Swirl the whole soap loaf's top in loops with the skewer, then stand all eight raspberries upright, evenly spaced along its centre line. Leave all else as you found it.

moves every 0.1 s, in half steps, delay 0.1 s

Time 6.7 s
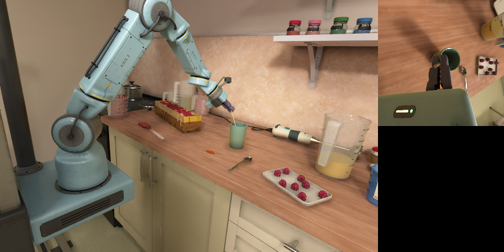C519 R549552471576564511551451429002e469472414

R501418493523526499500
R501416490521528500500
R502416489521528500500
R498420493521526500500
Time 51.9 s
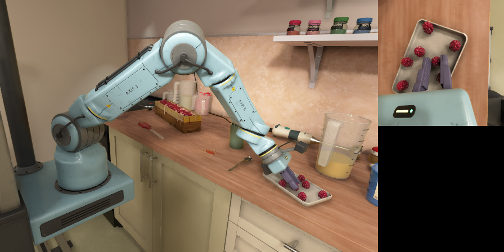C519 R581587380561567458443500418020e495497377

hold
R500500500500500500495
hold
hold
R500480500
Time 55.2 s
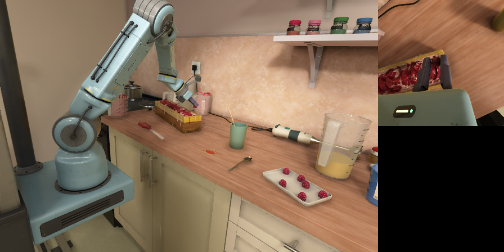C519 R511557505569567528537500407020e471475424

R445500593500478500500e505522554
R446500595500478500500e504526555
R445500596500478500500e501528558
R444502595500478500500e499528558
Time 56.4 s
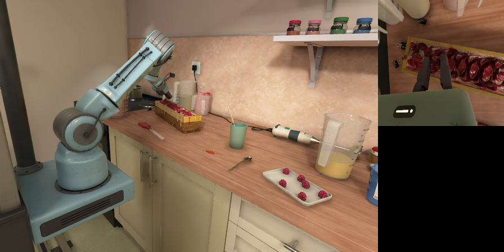C519 R475560566548567556576500435020e469496464

R497504506
hold
hold
hold
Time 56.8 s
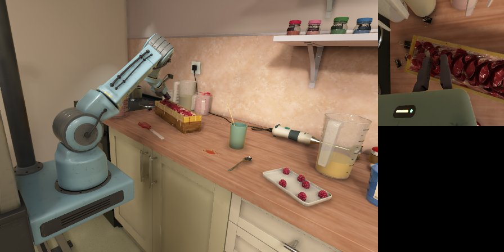C519 R473561568547566558578500437020e468498465

hold
R500508500
R500518500
R500526503
R500526503
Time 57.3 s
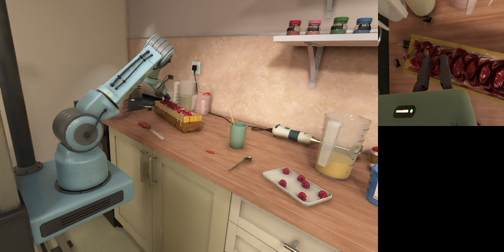C519 R473563568547566558578500437020e469498466

R500520500
R499514499
hold
R500502500499500501510
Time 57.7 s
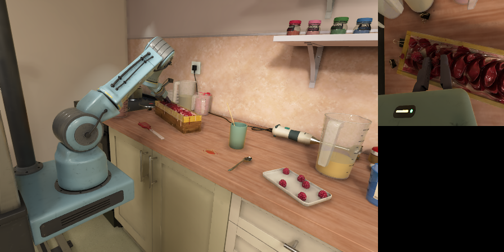C519 R473568569547566558578500437020e469500467

R501500501501500501505
hold
R500500500500500500500
hold
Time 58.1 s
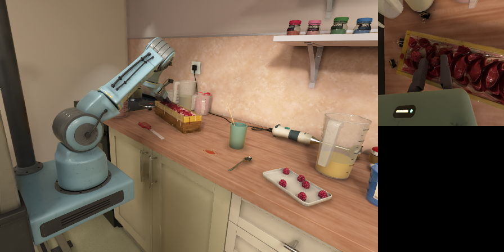C519 R473568569547566559578500437025e469501467

hold
hold
R503482497
R508464491500502500500
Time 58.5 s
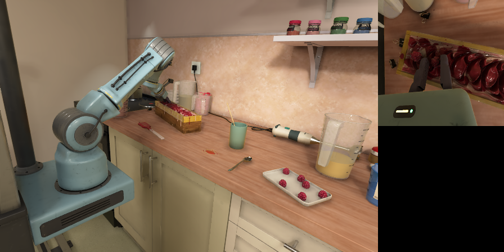C519 R473568569547566558578500437025e469501467

R524460462500508500500e508470464
R539472433500514500500e515462448
R550486413500520500500e513458441
R551498406499522501500e511460440
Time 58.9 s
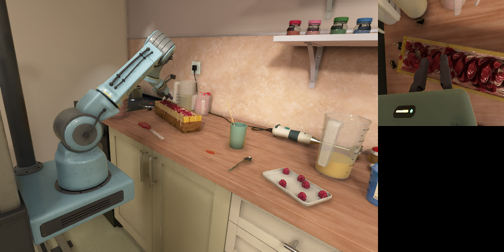C519 R478561561550566556574500433025e470494460

R553502403499522501500e511464440
R555502401500524500500e508466440
R553502403500524500500e504468442
R553504403497522500500e503470443
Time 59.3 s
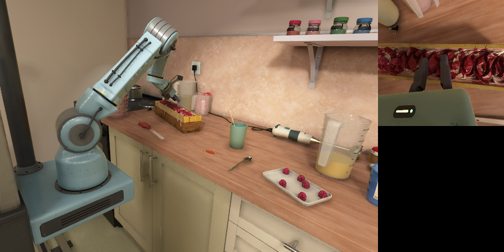C519 R490561539558567547562501421025e473486446

R553504403499522501500e502474445
R552504401500524500500e500476443
R551502403500522500500e497478446
R552504404500522500500e496478448
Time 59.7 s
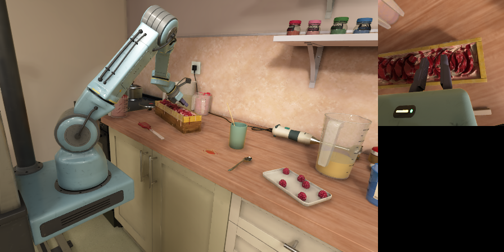C519 R501561518565567536547501412025e473480433

R552504404500522500500e496482451
R552504404499524501500e496484451
R552506401499524501500e495486452
R551508403499522499500e495488455
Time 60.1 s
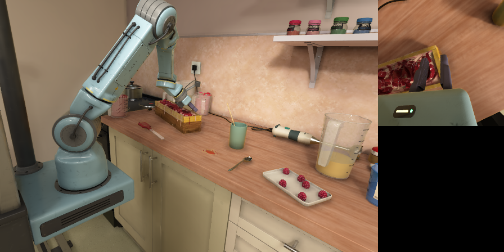C519 R513562496570567524532501405025e472475422

R551508403499522499500e496490456
R551506406500522500500e498492458
R551508406500522500500e499496459
R549510404499522501500e501498460
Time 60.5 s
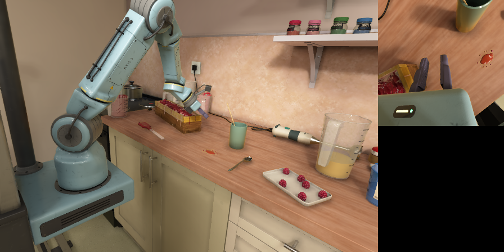C519 R524564474573567512515501401025e472473412

R551510403499524501500e502500462
R552510401500524500500e505502462
R551512403500522500500e507504463
R551512403500522500500e510506463
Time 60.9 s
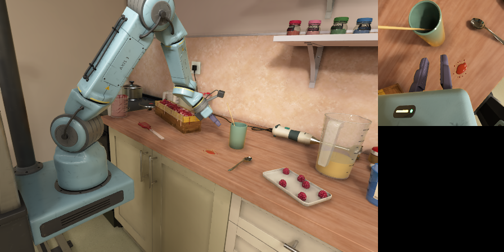C519 R535566453574567499498500400025e472473403

R549512404500522500500e511508464
R548512406500522500500e513510465
R549512404500522500500e514514464
R551512403500522500500e517516464
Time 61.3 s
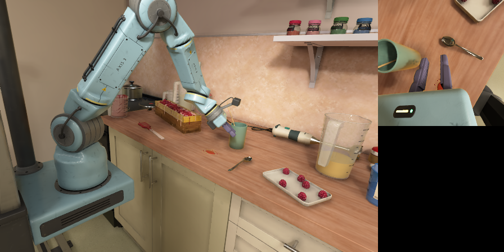C519 R546569431572568486481500402025e475475395

R551514403500524500500e517518467
R549514404500524500500e518520468
R548514406500522500500e520522466
R548514406500520500500e520522466
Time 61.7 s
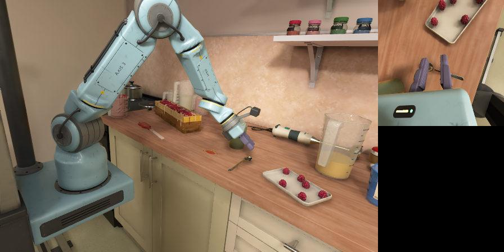C519 R558572409569568474464501407025e478479387

R547520407499522501500e525528469
R544526413500522500500e530534470
R534526433499516499500e526530478
R521522457499510499500
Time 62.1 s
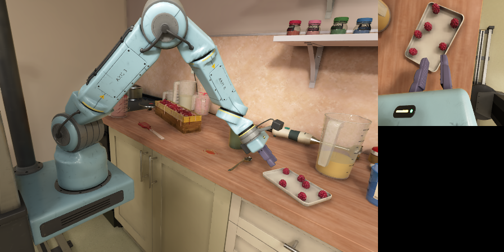C519 R568576389563568463449500414025e484485380

R510510483500506500500
R503502494500502500500
R500500500
hold
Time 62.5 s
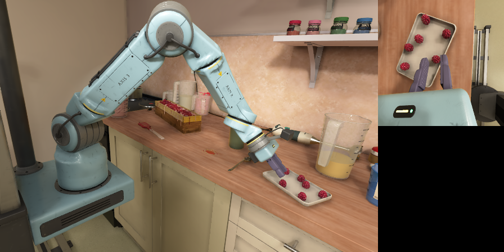C519 R571579383561568459444500417025e487488378

R501502501
R504508501
R507518501
R510526501
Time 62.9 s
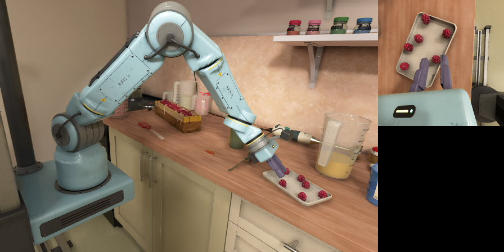C519 R571580383561568459444500417025e487489378

R510526501
R507520501
R504516501
R500508500
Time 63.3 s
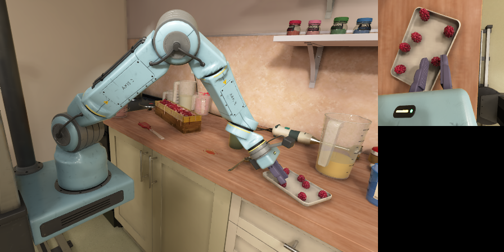C519 R573585383561568459444500417025e491492378

R500504500
hold
hold
R500500500500500500492
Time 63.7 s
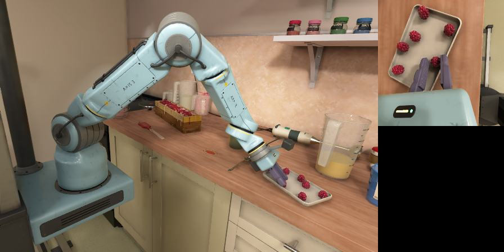C519 R573586383561568459444500417025e492493378

hold
hold
hold
hold
R500500500500500500495
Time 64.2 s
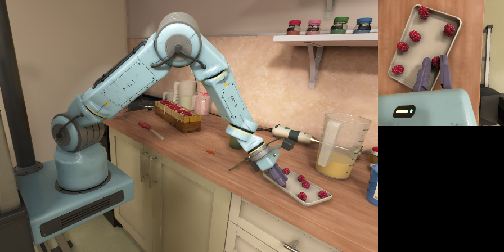C519 R573586383561568459444500417020e492493378

hold
hold
R500482500
R497462503e480478498
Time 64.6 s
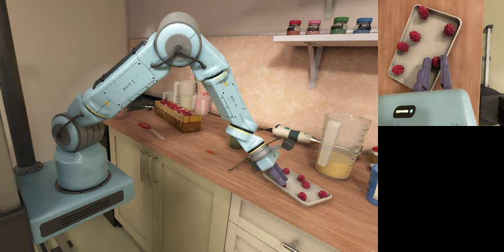C519 R573586383561568459444500417020e492493378

R490446517500496500500
R481442536500490500500
R468456562500486500500
R456474584500480500500
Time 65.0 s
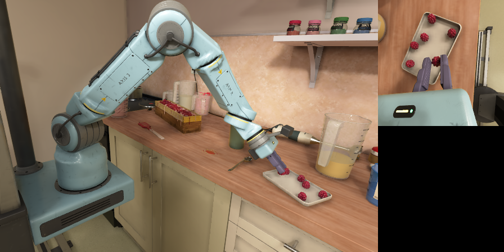C519 R571576387563568461447500415020e485486380

R452484594500478500500e476474527
R452484591500478500500
R451484593500478500500
R452484594500478500500
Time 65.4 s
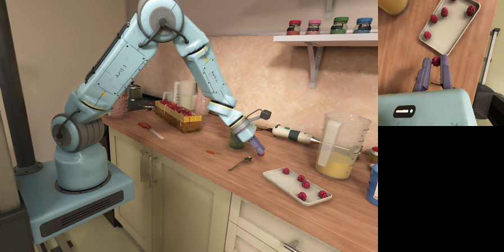C519 R561571406568567472462500408020e479479386

R451486593501478501500e482482529
R449486592501478501500e483484528
R452486591500478500500e485486532
R452486594500478500500e485488535
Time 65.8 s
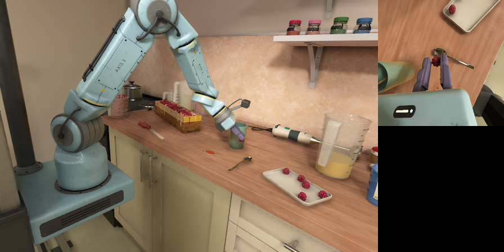C519 R550568427572568484478500402020e475475393

R449486594500478500500e486490533
R451486593500478500500e489492533
R451488593500478500500e490494534
R451488593500478500500e492496536
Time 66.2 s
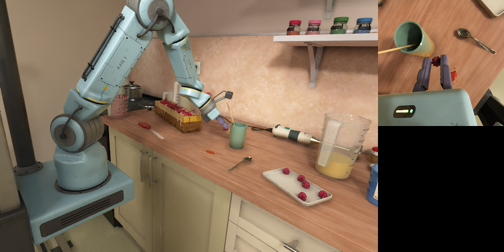C519 R539564448574567496495500400020e472472401

R451488593500478500500e495498536
R449490594500478500500e496500537
R449492594500478500500e499504537
R449492594500478500500e500506538
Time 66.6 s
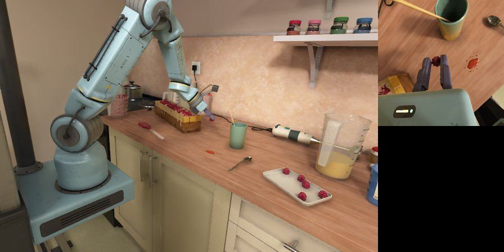C519 R528562469573567508512500401020e470472409

R449492594501478501500e502506540
R449492594500478500500e505508542
R449492594500478500500e506510544
R449494594500478500500e505514545
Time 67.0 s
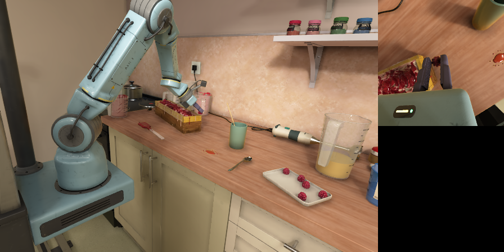C519 R516560490571568521528500404020e471473418

R448494593500478500500e504516547
R448494593500478500500e505518548
R451494593501478499500
R449496594503478500500
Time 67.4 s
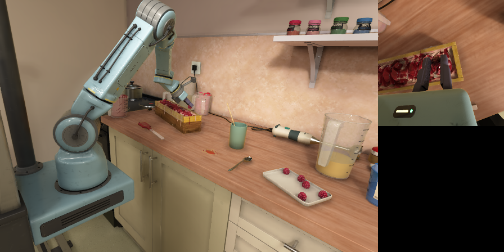C519 R505559512566568532544500410020e472477429

R448496593501478501500
R448496593500478500500e504526552
R448494593500476500500e503530554
R448496593500476500500e498530555
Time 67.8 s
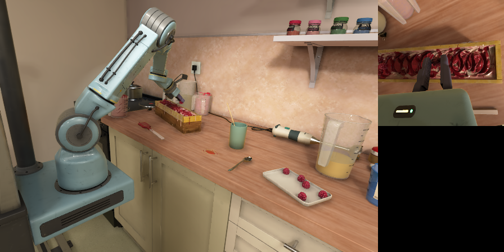C519 R493558533560567543558500419020e472482441

R448504590501478499500e497534560
R452516586501480499500e497540560
R464520567500484500500
R475516542501488501500
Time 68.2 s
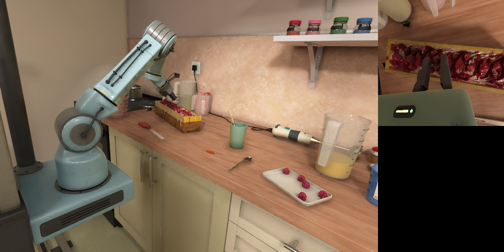C519 R482559553552567552571500429020e471490454

R488508519
R497504506500498500500
hold
hold
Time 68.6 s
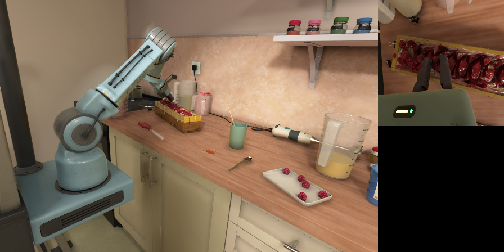C519 R479561559549567555575500434020e471493458

hold
hold
R500500497
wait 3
R500508500
R500518500
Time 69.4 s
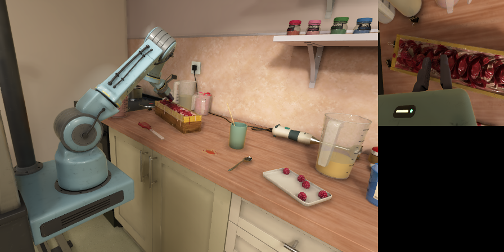C519 R479561558549567555575500434020e471493458

R500524500
R500524500
R500520500
R500516500
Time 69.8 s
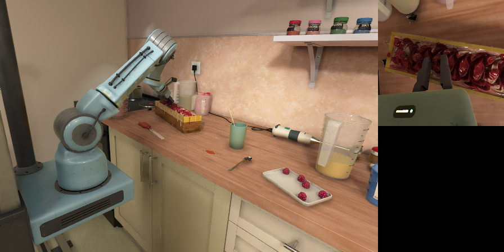C519 R479566558549567555575500433020e471495460

hold
R499502501500500500510
R499500501500500500505
R500500500
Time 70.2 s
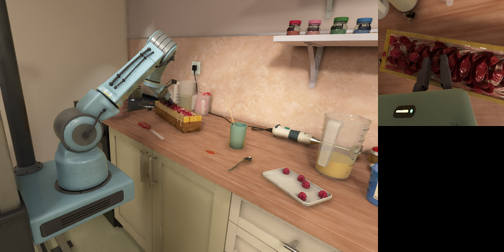C519 R479568558549567555575500433022e472496460

hold
hold
hold
R503480497
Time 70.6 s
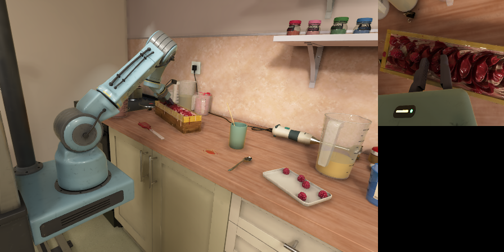C519 R479568558549567555575500433025e472496460

R508462488e502480477
R522462461500508500500e507470460
R542474430500516500500e506462446
R549486410500520500500e505460437
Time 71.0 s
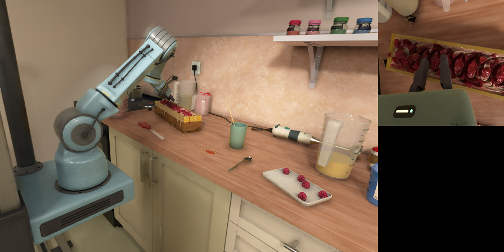C519 R481562554551567554573500432025e472492456

R553498403500522500500e505464437
R555504401500524500500e504468439
R555504401500524500500e503470440
R553502400500524500500e499472442
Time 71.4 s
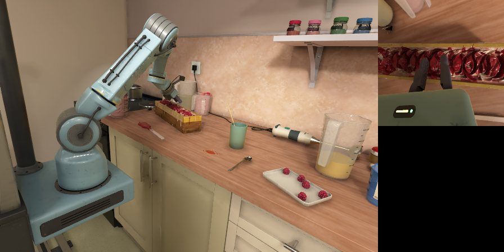C519 R493561533559567545561500421025e473483442

R553502400499524501500e497474443
R553502400499524501500e497476443
R555504401500522500500e495478446
R555504401499522499500e493480448
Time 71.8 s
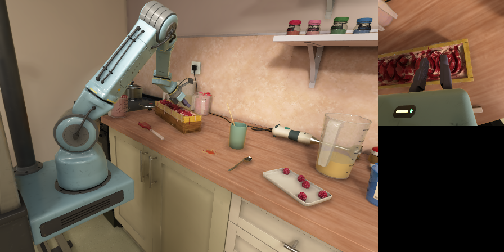C519 R504561511565567534546501411025e473477429

R552504401499524499500e492484449
R552504401500524500500e492486452
R552506401500524500500e494488454
R552506401500524500500e495490455
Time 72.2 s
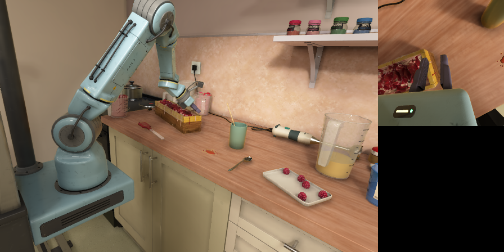C519 R516562489571567522530500405025e471474417

R551506403499522501500e496492456
R553506400500522500500
R552508401500524500500
R549510401500524500500
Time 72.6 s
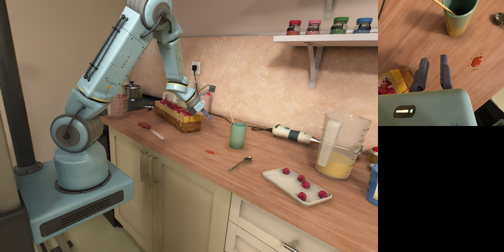C519 R528563467573567510513501401025e470472407

R550510400500522500500e504504460
R552510401500522500500e509506460
R552510401500524500500e511508461
R551512403499524499500e511510464
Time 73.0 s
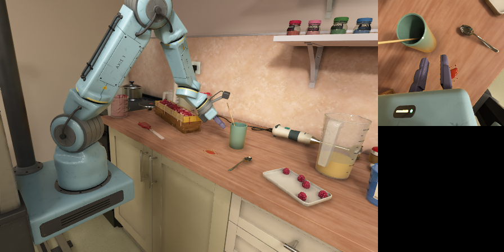C519 R539565445574567497495501400025e471472399

R550512400499522499500e513512465
R551512403500522500500e515512465
R550512400500524500500e517516464
R550514400500524500500e518520465
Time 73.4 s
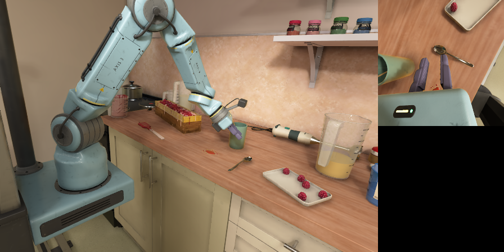C519 R550568423572567484478500403025e474475391

R549514404500522500500e520520466
R551512403500522500500e521522468
R549514401500522500500e522526466
R549514401500522500500e524528468
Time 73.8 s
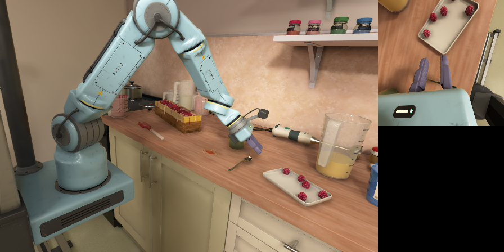C519 R561571400568567471461500408025e478479383

R549514404500522500500e525530469
R549520404499524499500e530536470
R544526410499522499500e531540472
R534526433500516500500e527536479
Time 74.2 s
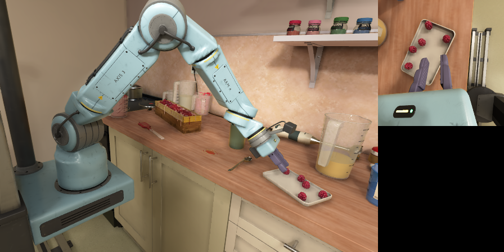C519 R572575378562567459445500417025e484486376

R522522458500512500500e521526486
R510512480
hold
hold
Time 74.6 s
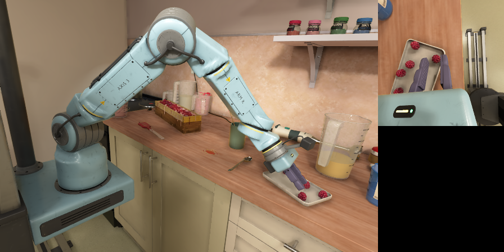C519 R578580368558567454437500422025e489492372

hold
hold
hold
R504508501
R510518501
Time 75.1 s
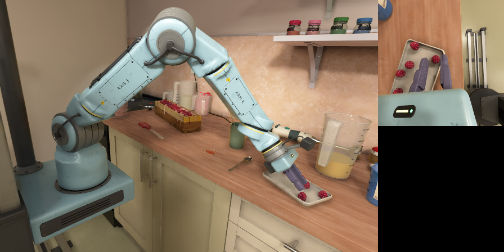C519 R577579368558567454438500422025e489492372

R513524501
R513526501
R507522501
R503516500
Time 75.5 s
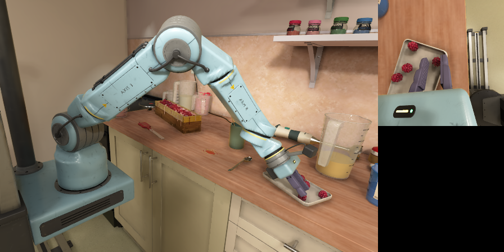C519 R580585368558567454438500422025e492496373

R500508500
hold
hold
R499500499500500500492
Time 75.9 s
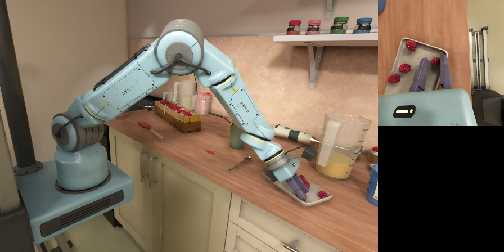C519 R580586368558567454438500422025e493497373

hold
R500500500
R500500500500500500495
hold
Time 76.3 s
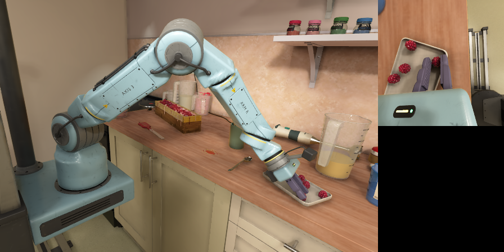C519 R580586368558567454438500422020e493497373

R500500500
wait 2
R500482500
R500460503
R490444520500496500500e472466507
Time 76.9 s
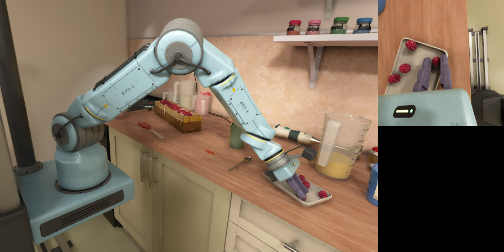C519 R580585368558567454438500422020e493496373

R479444541500490500500
R465456565500484500500
R455476589500480500500
R451484596499478501500e473466530
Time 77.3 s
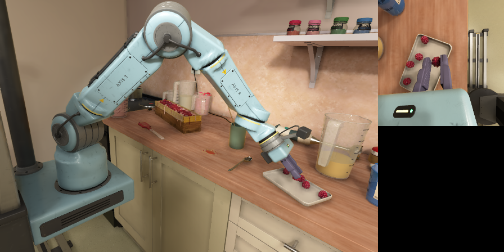C519 R576574376561567458443500418020e485488376

R451484596499478501500e474470525
R451486596501478501500
R449486597501478501500
R449484594500478500500
